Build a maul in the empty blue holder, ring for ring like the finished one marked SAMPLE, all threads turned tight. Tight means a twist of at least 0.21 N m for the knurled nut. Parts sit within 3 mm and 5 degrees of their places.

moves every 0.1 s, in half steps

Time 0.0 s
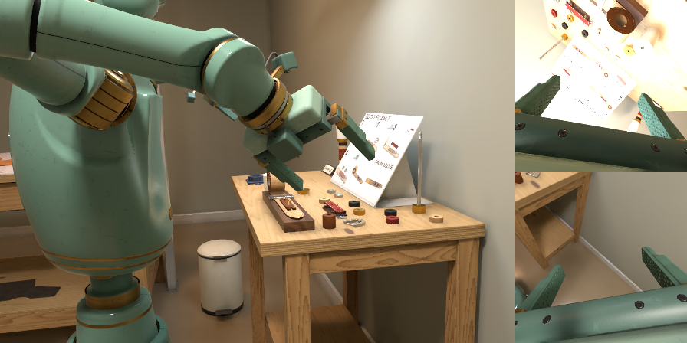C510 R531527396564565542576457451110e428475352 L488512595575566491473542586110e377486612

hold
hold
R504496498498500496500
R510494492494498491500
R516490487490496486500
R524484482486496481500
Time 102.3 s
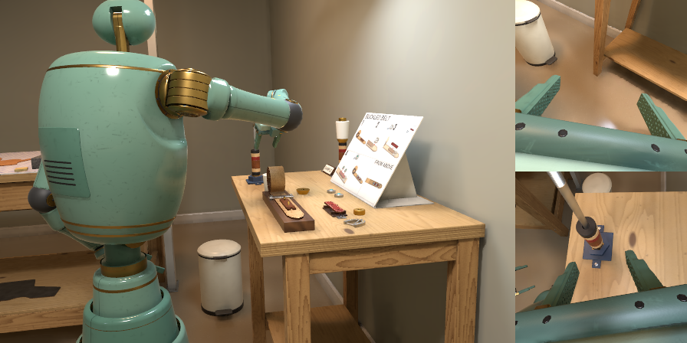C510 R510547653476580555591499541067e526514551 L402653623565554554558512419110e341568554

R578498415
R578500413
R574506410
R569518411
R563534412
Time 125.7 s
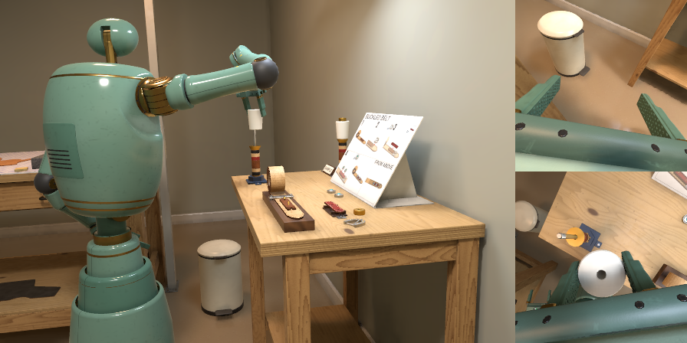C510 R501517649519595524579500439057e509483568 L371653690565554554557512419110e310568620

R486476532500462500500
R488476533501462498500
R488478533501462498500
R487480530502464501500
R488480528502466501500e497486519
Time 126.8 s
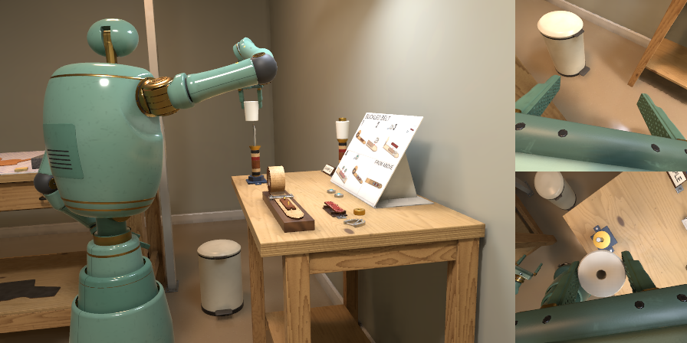C510 R497510660506595530598500480057e508479576 L371653690565554554557512419110e310568620

R505498525
R508500539
R507502543
R504508537
R502512526
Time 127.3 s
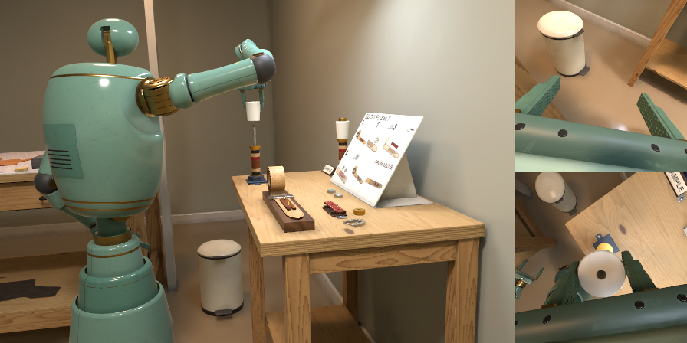C510 R498511669506595530598500480057e507478585 L371653690565554554557512419110e310568620

R501514513
R499516504
R498516499
R498512499
R500506500
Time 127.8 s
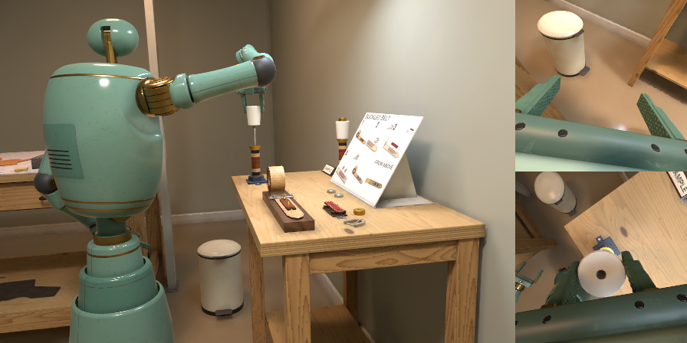C510 R498515671506595530598500479057e507480586 L371653690565554554557512419110e310568620

hold
hold
hold
R498512499
R498530499
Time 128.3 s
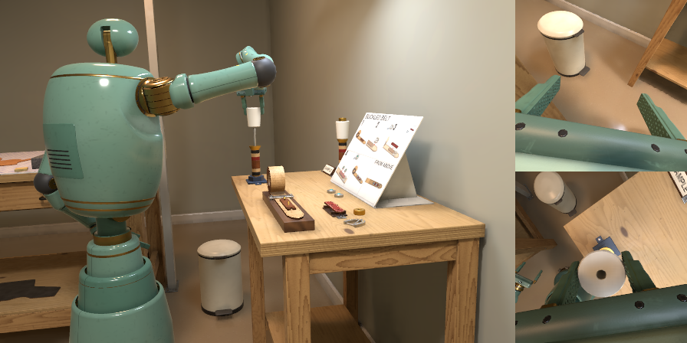C510 R498517671506595530598500479057e507481586 L371653690565554554557512419110e310568620

R499556497
R501572498
R499572497
R498560499
R498538499
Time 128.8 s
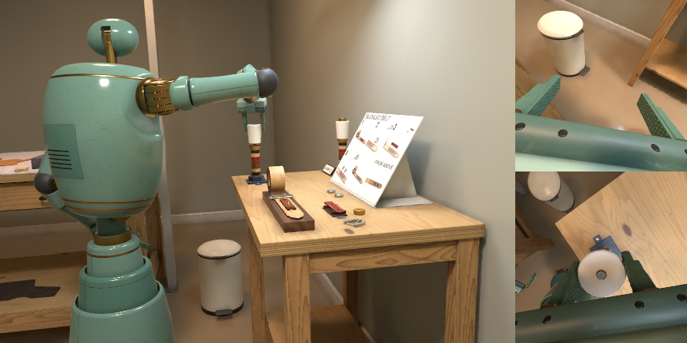C510 R498534671506595530598500479057e509489584 L371653690565554554557512419110e310568620

R500520500
hold
hold
hold
hold
R500500500500498500527
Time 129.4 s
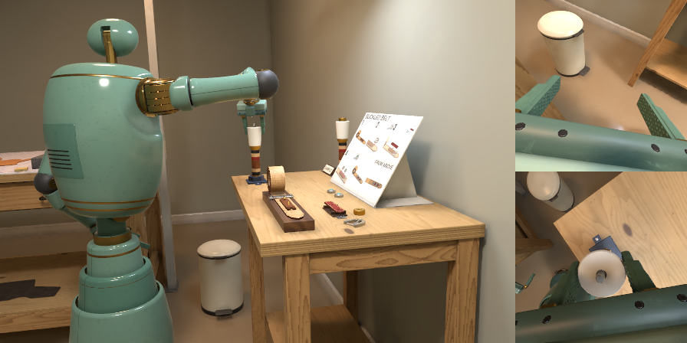C510 R498535671506595531598500479057e509491584 L371653690565554554557512419110e310568620

R500498500
R500496500
R498492499
R498480496
R498464492
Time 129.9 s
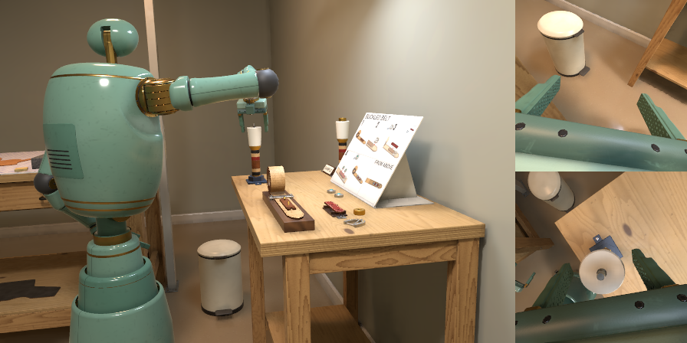C510 R498534671506595531598500480084e509490584 L371653690565554554557512419110e310568620

R498442484500502500500
R500428471500506500491
R506434444501516498500
R515454416501526498492
R522472399501534498500
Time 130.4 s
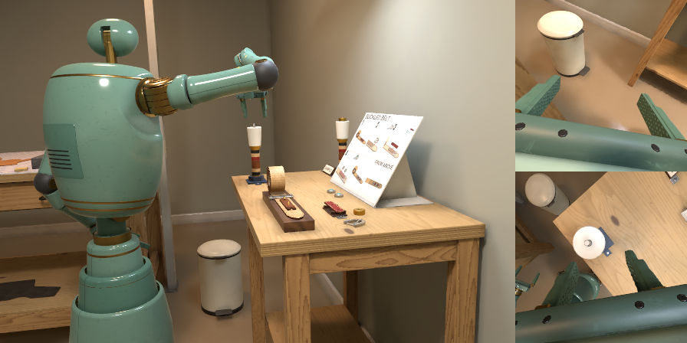C510 R500518657511595531594500467067e509484574 L371653690565554554557512419110e310568620

R526484392501536498494
R535496394501536498500
R544504395501534498496
R553516399500530500500
R559524405500526500500
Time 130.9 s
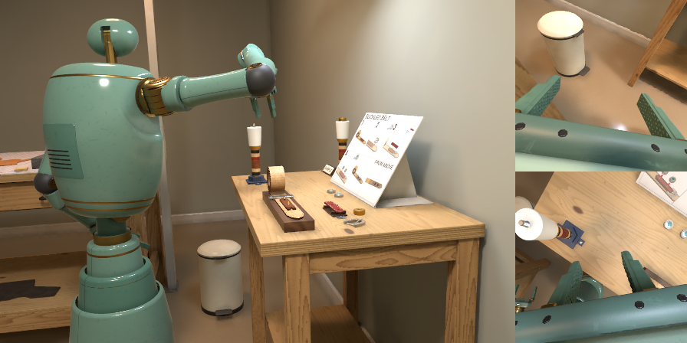C510 R510518633520594528582500443057e505489549 L371652690565554554557512419110e310568620

R563530410500524500500
R568534413499522497497
R570538417499520497500
R572540421500518500500
R574542425500516500500
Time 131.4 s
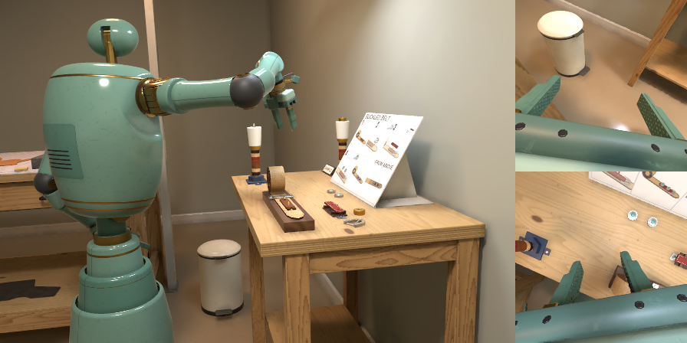C510 R529528609526593525569500427054e497496530 L371652690565554554557512419110e310568620

R575544427499516497500
R573546426499514497500e473518468 Le502500501
R572548425501514498500
R569548426501512498500
R566548424499512497500
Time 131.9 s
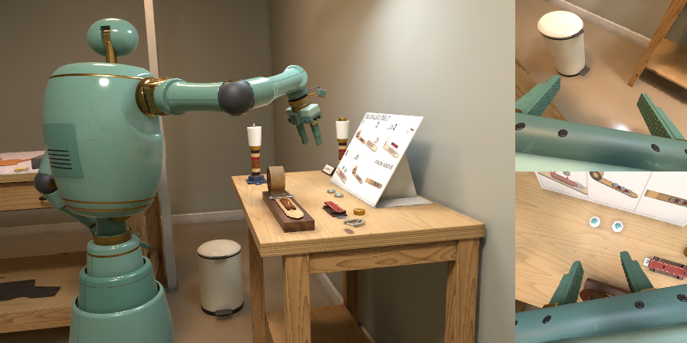C510 R548541590529593522560500420054e490500522 L371652690565554554557512419110e310568621

R562548421499510497500
R559550419501510498500e483512486
R553552417500510500500e485514490
R548552414498508499500e486512488
R545552412499506497500e489508491
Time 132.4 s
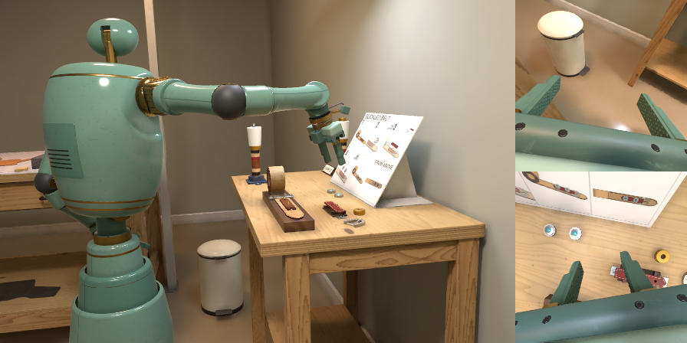C510 R563554569531593520553500415054e486502518 L371652690565554554557512419110e310568620

R538554410501506498500e491510492
R532554409e490512493
R528554408e495514497
R522552409498502499500e492512497
R516550415
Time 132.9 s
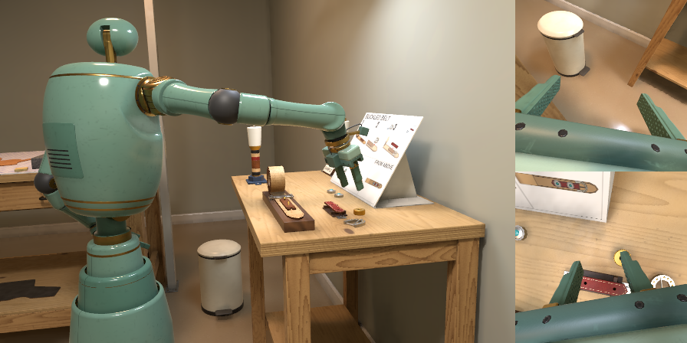C510 R570569545532593519551500414054e484505517 L371652690565554554557512419110e310568621

R512538436
R507524457
R503510478
hold
hold
hold
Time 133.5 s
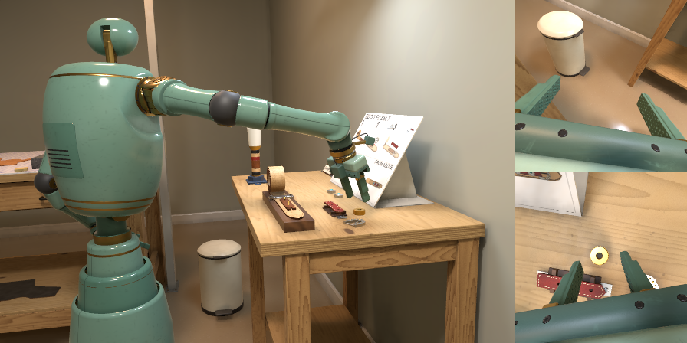C510 R572573537532593519550500414054e484507517 L371652690565554554557512419110e310568621

hold
R507512504
R512528511
R516540516
R514542512
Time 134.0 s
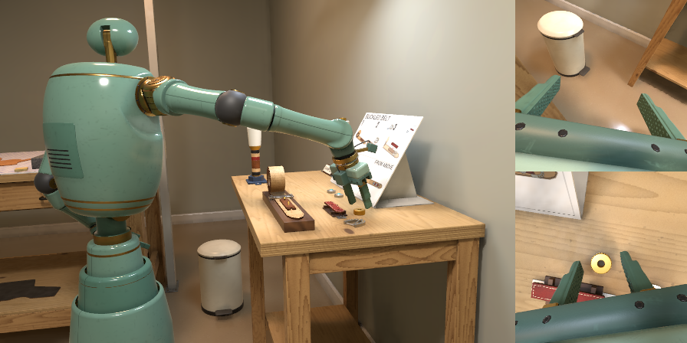C510 R574580540532593519550500414054e488507520 L371653690565554554557512419110e310568621

R508530506
R503516502501500498466e507508507
R500506500e500510500
hold
hold
R500498500
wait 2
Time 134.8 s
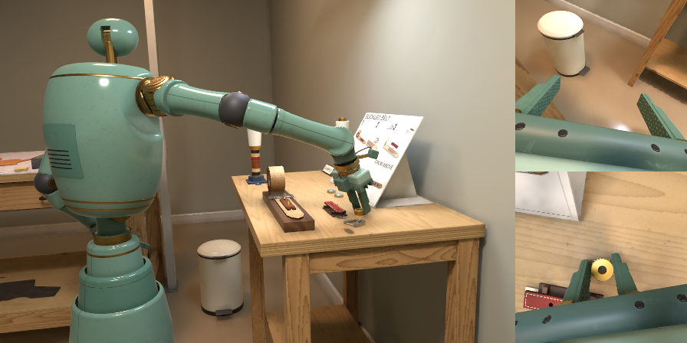C510 R575583540532593519550500414030e490508523 L371652690565554554557512419110e310568620

hold
hold
R499484502
R499466504
R497442519500498500500
R496426538500494500500
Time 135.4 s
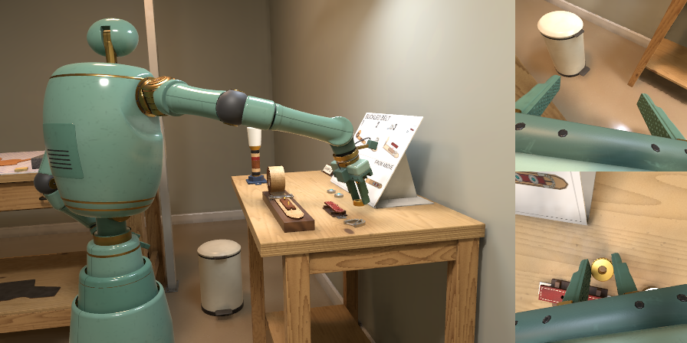C510 R575575543532593520551500414030e488507521 L371652690565554554557512419110e310568620

R497420563500492500500
R495424579500492500500
R497426587499490502500
R497426587499490502500e517492521
R493428589502490501500e520492521
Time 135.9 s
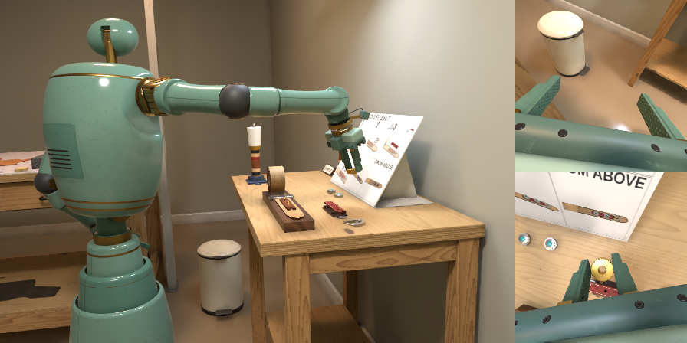C510 R574555563530593521558500418030e490502522 L371652690565554554557512419110e310568620

R490428587503490499500
R483432587500490500500
R477432588500490500500
R468436587500492500500
R462438585500492500500
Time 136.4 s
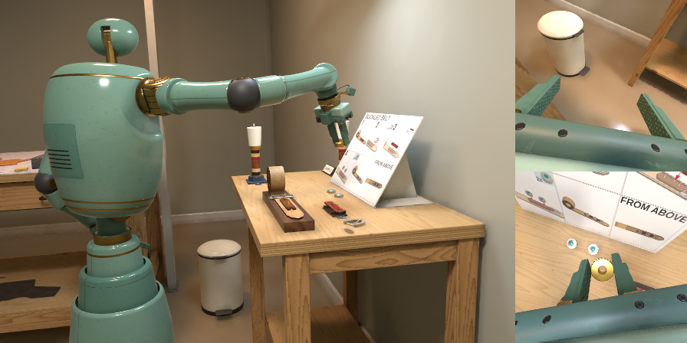C510 R568538585529593524564499424030e495499528 L371652690565554554557512419110e310568620

R455442585500492500500
R450446585502492501500
R444450583502494501500
R438452581502494501500
R432456580499494502500
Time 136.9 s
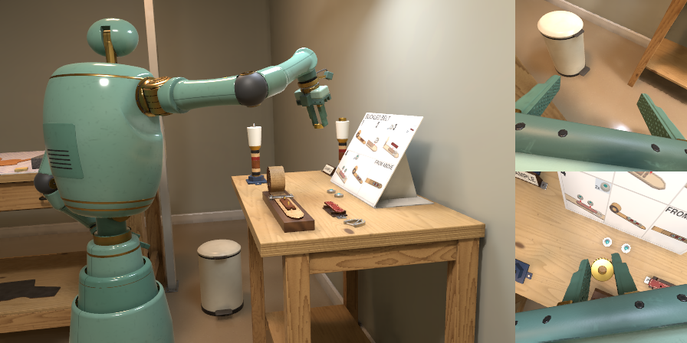C510 R553524607528593526569500428030e499495534 L371652690565554554557512419110e310568620

R429460578499494502500
R427464576
R426468575502494501500e513476538
R422472578502494501500e515474542
R422476578502494501500e515472549
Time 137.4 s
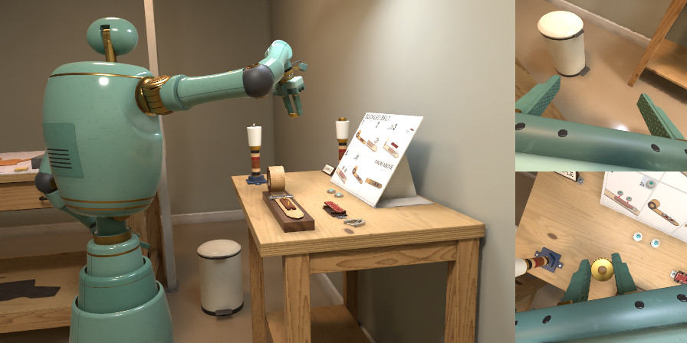C510 R534516626526593527572500431030e504489544 L371653690565554554557512419110e311568621

R421484579500494500500e517474554
R422490580500492500500e514470558
R421496579500492500500e514476565
R421500579502492501500e512480568
R422510578502492501500e510486572
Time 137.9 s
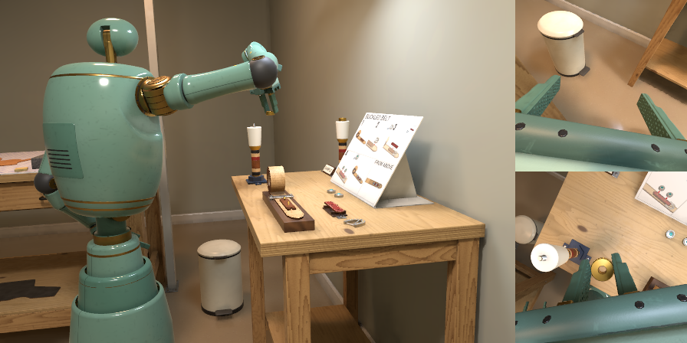C510 R513515647524593528576500435030e507483560 L371652690565554554557512419110e310568621

R422516578502490501500e506486574
R426522575502490501500
R432524570500490500500
R447520554
R465514534502496501500
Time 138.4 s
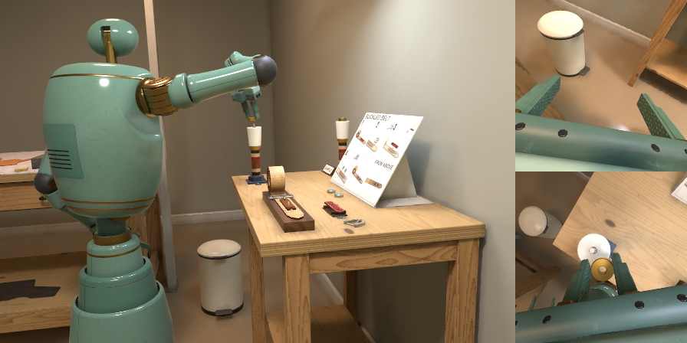C510 R497520663523593529580499441030e508480579 L371653690565554554557512419110e310568620

R482506517
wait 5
R501500498
hold
hold
R500498500
hold
R500498500
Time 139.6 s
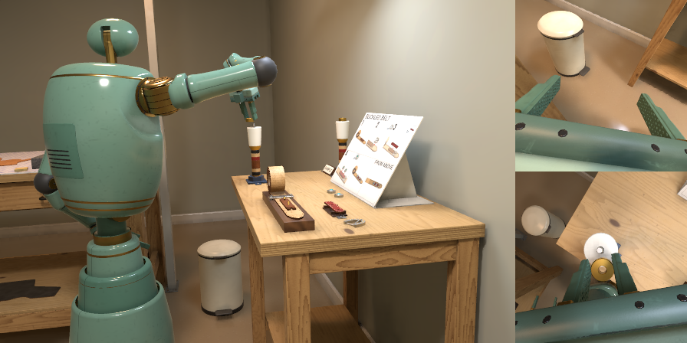C510 R495521665522593530581500441030e508481581 L371653690565554554557512419110e310568620

R506498506
R511500512
R517502521
R519502525
R514504519
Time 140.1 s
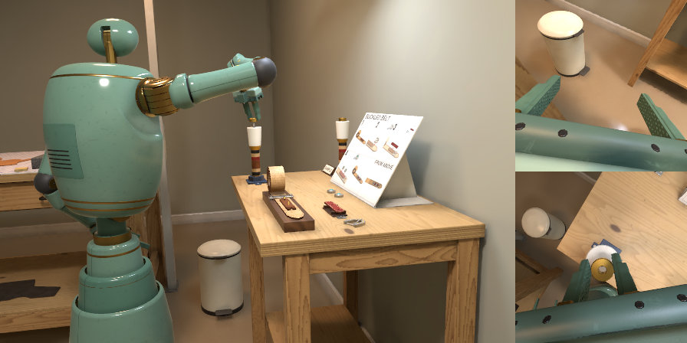C510 R499522669521593530581500441030e508481584 L371653690565554554557512419110e310568620

R504506508
R500504500
hold
R500500500
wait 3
R498500499
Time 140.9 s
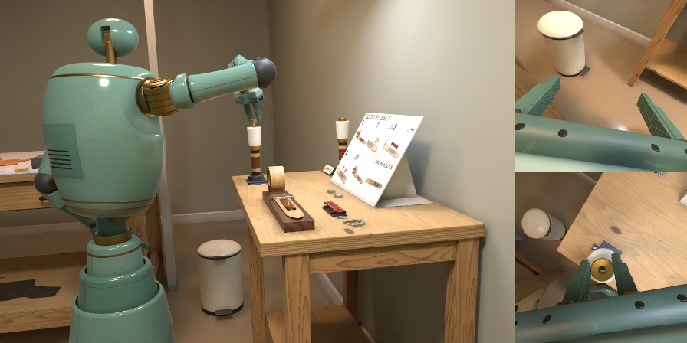C510 R499523670522593530581500441030e508482585 L371653690565554554557512419110e310568620

R498504499
R498508499
R500508500
R500508500
R500508500
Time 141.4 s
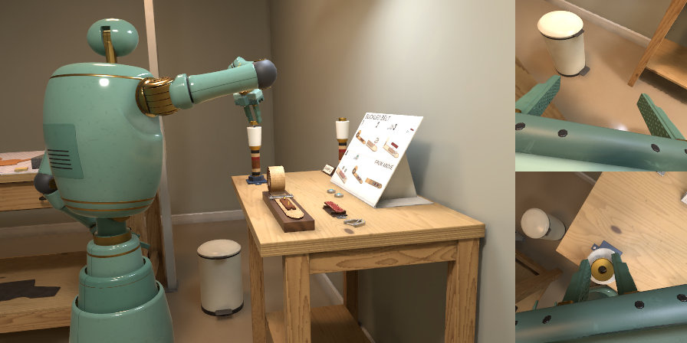C510 R499525670522593530581500441030e508483585 L371653690565554554557512419110e310568620

R498510499
R500498500
hold
R500498500
hold
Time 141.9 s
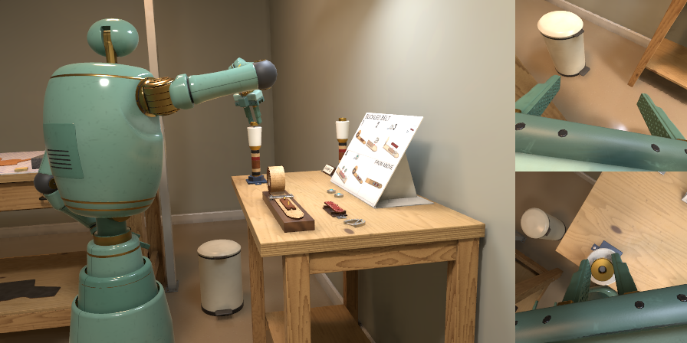C510 R499525670521593530581501441030e508483585 L371653690565554554557512419110e310568620

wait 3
R498500499
R498502499
R500504500
R500498500
hold
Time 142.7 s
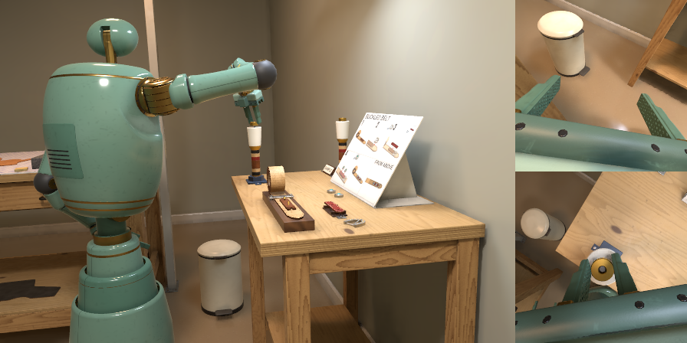C510 R499525670522593530581500441030e508483585 L371653690565554554557512419110e310568620

hold
hold
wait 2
R498500499500500500516
R500498500
hold
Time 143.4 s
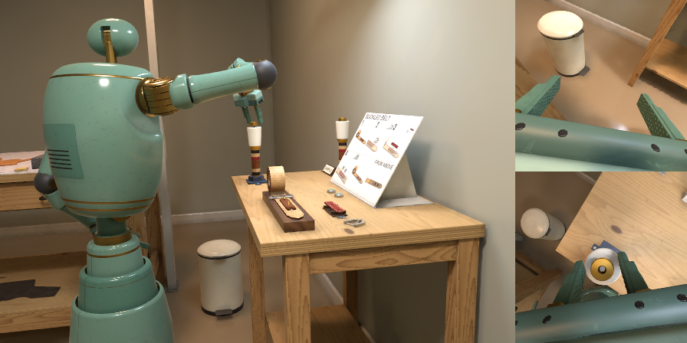C510 R499525670522593530581500441046e508483585 L371652690565554554557512419110e310568620

hold
hold
R498500496491500506500
R496502495481500514500
R494504494473500518500
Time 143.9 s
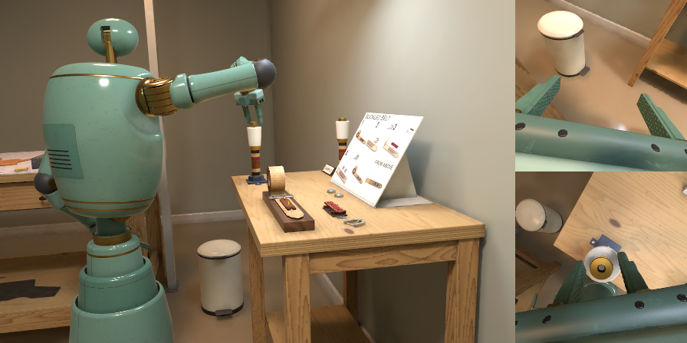C510 R499526670516596522581500441046e507482587 L371652690565554554557512419110e310568620

R494504494469500520500
R496504492468500522500
R496502492472500520500
R496502495481500514500
hold
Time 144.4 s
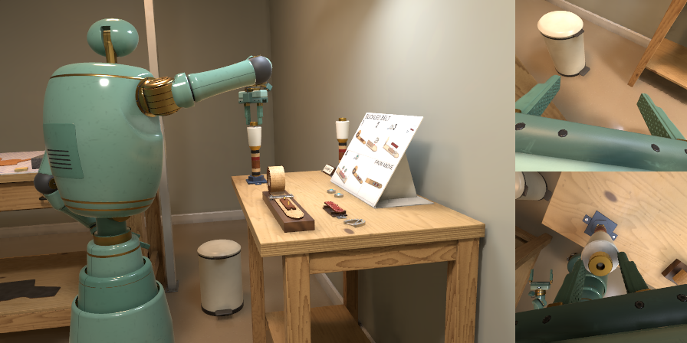C510 R498527668500600500581500442046e504479597 L371653690565554554557512419110e310568620

hold
R500498500501500498473
hold
hold
hold
R501500498500502500500
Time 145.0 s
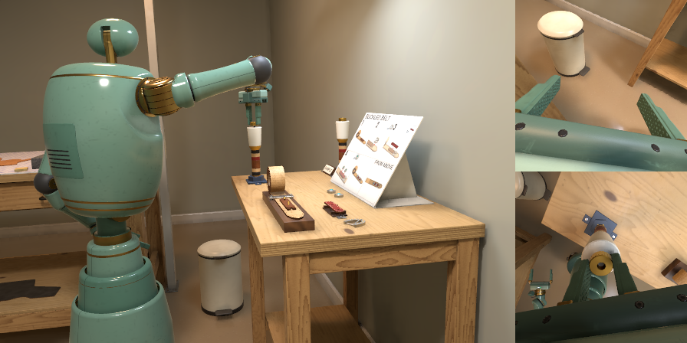C510 R498527668500600500581500442030e504479597 L371653690565554554557512419110e310568620

R500500500500534500500
R500500500500576500500
R498500499500600500500
R499500497500604500500
R500500500501604498500
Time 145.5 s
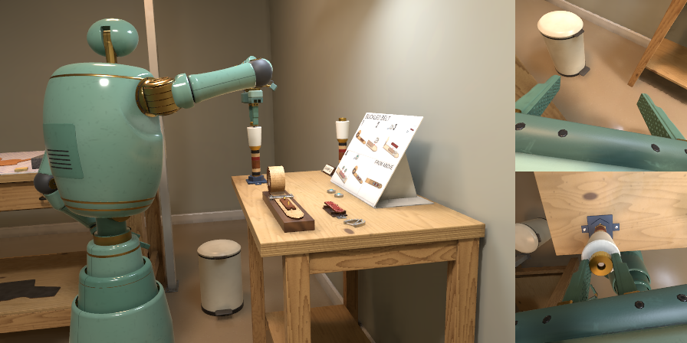C510 R498527668500600500522500402030e505481597 L371653690565554554557512419110e310568620

R500500500501606498500
R498500499500606500500
R498500499500606500500
R500500500500606500500
R500502500500606500500
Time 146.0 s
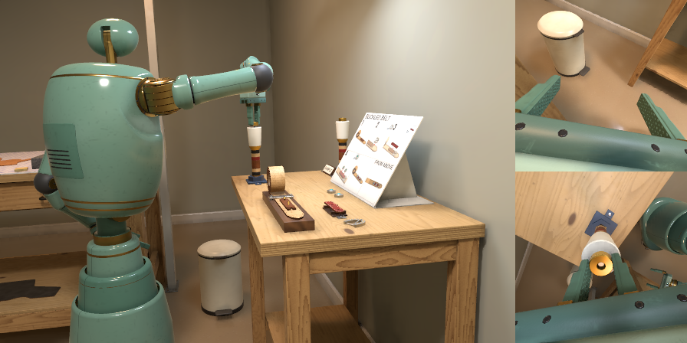C510 R498527668500600500433500426030e505485598 L371653690565554554557512419110e310568620

R500502500501606498500
R498502499501606498500
R500502500501606498500
R500502500500606500500
R500502500500606500500
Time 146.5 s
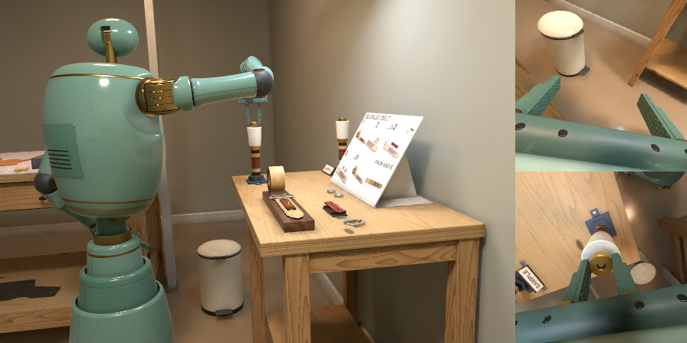C510 R498527669500600500401500513030e505489599 L371653690565554554557512419110e310568620

R498502499500602500500
R498502499500570500500
R500502500500530500500
hold
hold
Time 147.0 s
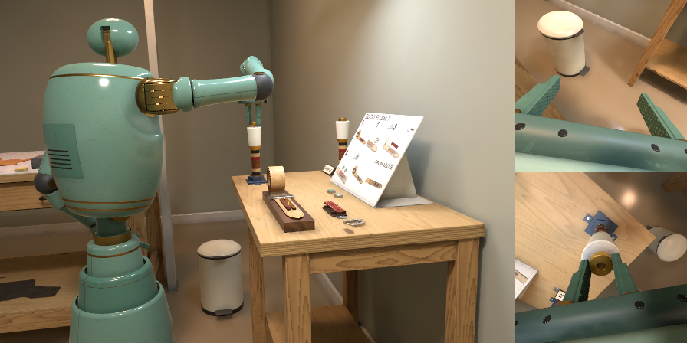C510 R498527669500600500414500552030e505492600 L371653690565554554557512419110e310568620

R499502497500456500514
R499502497500412500500
R500502500500390500500
R500498500500388500500
R500496500500388500500
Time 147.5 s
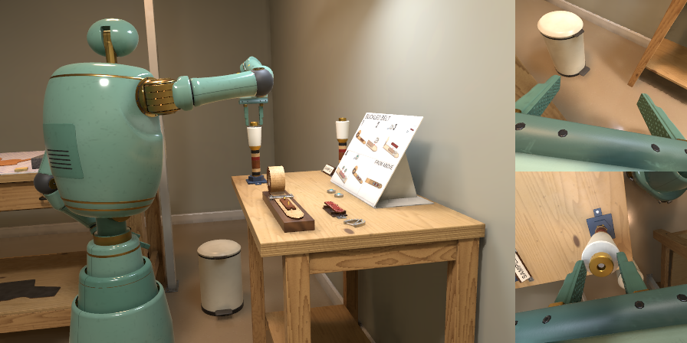C510 R498527668500600500401500484044e505488599 L371653690565554554557512419110e310568620

R500498500500390500500
R500500500500392500500
R500498500500392500500
R498498499500390500500
R498498499500390500500
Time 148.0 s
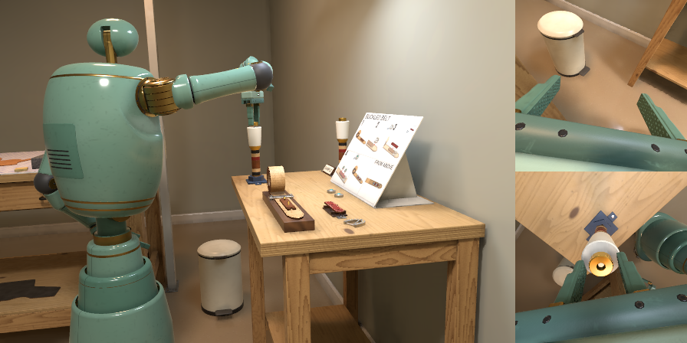C510 R498527668500600500469500405044e505484598 L371653690565554554557512419110e310568620

R501500498499390502500
R501498498499390502500
R500498500500390500500
R500498500500390500500
R500498500500390500500
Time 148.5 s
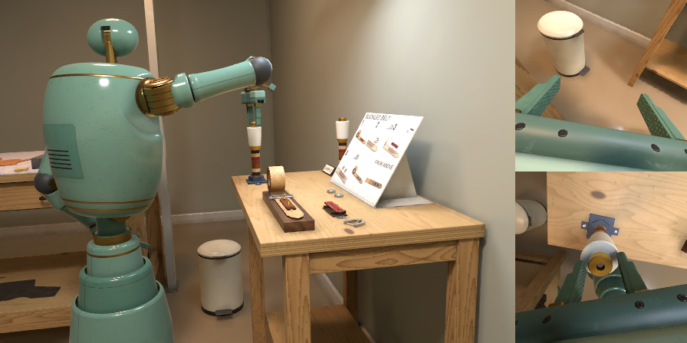C510 R498527668500600500562500422044e504480597 L371653690565554554557512419110e310568620

R500498500499392502500
R500500500500392500500
R498500499500390500500
R498498499500390500500
R500498500499390502500
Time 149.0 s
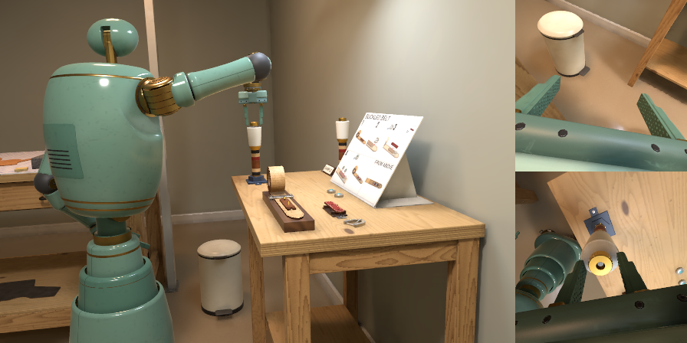C510 R498527668501600500600499509044e504476597 L371652690565554554557512419110e310568620

R500500500499390502500
R500498500499390502500
R500498500500390500500
R500498500500390500500
R499500497499392502500
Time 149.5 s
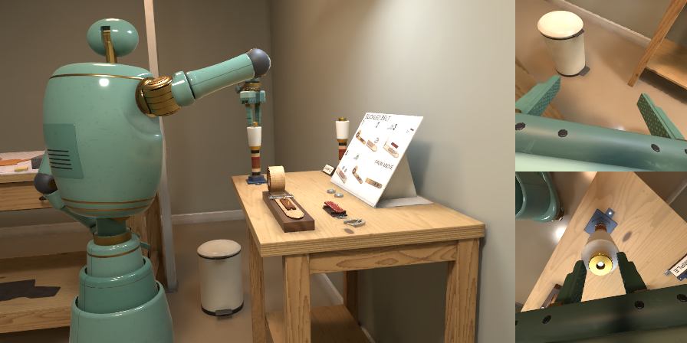C510 R498527668500600500547500588044e503473597 L371653690565554554557512419110e310568620

R498498499499392502500
R500500500500390500500
R500498500500390500500
R500498500500390500500
R500498500499404502475
